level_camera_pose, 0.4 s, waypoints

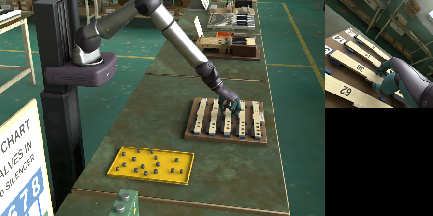R 284 761 1569, 0 100 0, 98 0 -21, 23, tips 15 26 125, 24 63 126, 6 64 125, -10 43 56, -22 42 51. Base. Camera 1621, 0 42 91, 100 0 0
R571690642500600500598500479023t500500500i500500500m500500500r500500500l500500500 B500500500

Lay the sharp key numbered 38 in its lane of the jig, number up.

R571692642500600499598500479008t504525492i498484495m500491497
